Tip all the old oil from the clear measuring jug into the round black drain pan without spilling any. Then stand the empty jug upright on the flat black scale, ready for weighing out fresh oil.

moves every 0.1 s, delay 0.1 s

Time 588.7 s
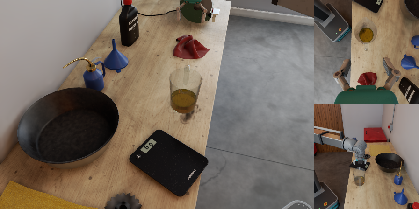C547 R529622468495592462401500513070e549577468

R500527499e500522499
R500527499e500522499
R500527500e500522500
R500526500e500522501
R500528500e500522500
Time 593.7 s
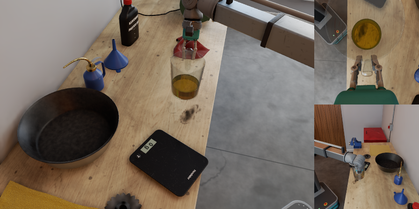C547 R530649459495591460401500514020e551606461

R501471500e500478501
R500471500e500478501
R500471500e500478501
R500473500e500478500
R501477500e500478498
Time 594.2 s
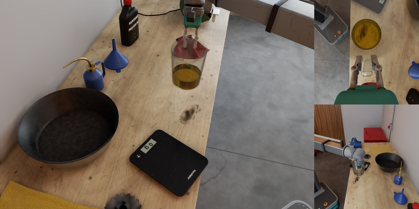C547 R530637459495591460401500514020e551593461

R501483499e500484498
hold
hold
hold
R500499500
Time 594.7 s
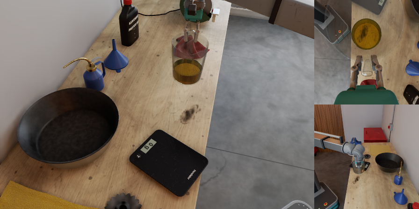C547 R530632459495592461401500514020e551586460

hold
R498499500
R489499496
R478499492499501501500
R464499487499503501500
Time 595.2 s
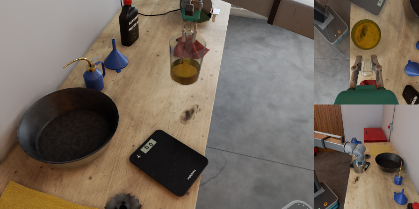C547 R527631458495592461401500515020e549586460

R453499483499504501500
R448499480499505500500
R448499480499505500500
R449498481498505500500
R450498481499505501500
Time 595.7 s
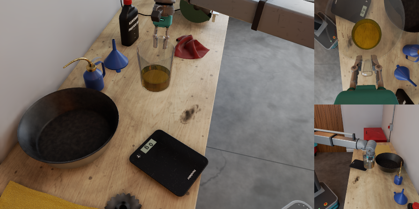C547 R501632448491592462403500523020e528586452

R449499481500504500500
R449500481501504500500
R450502482504505499500
R451503482507505498500
R452505481510504496500
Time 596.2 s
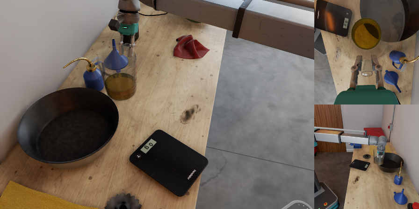C547 R473633438489594468405500532020e503586442

R454505482513504495500
R460505484515503495500
R469503486516503494500
R477500488516502494500
R482498488516501494500
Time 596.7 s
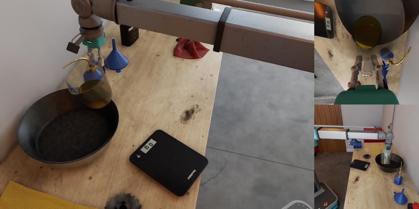C547 R452635429499600497407500538020e477586422

R488496489516501493500
R493495490516501493500
R495493490516500493500
R496491490516500493500
R496490489514500494500
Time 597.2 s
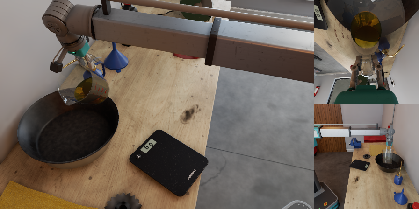C547 R446633423512595528408500539020e465586403

R496490489513500494500
R497490491511500495500
R497490491510500496500
R497490491510500496500
R496489490510500496500
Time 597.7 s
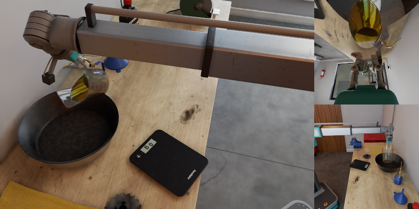C547 R444628418521585549408500539020e459586389

R496489490509500496500
R496488490509500496500
R497487490510500496500
R496487489510500496500
R496487489510500496500
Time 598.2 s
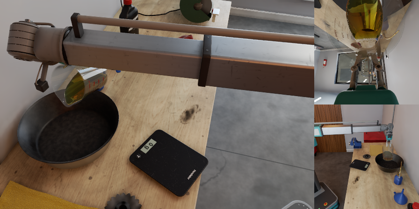C547 R442622413527573563408500539020e454586378

R496487490510500496500
R496486489510500496500
R496485489509500496500
R496485489509500496500
R496484489510500496500
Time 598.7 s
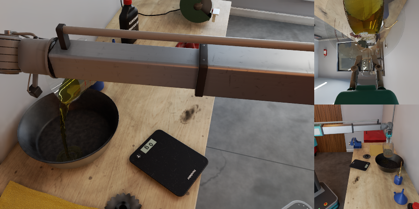C547 R439614407531558575408500539020e450586367

R495484488510500495500
R495484487510500495500
R495482487511500495500
R495480486512500495500
R494478484513500495500
